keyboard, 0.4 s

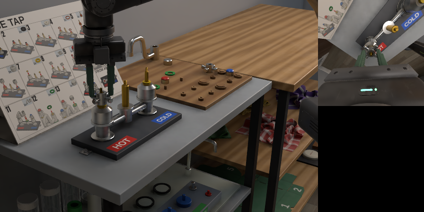R -128 410 1029, 0 100 0, 97 0 24, 33. Base. Camera 546, 1 40 92, 100 -1 0

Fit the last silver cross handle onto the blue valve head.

> d4 r26 w5
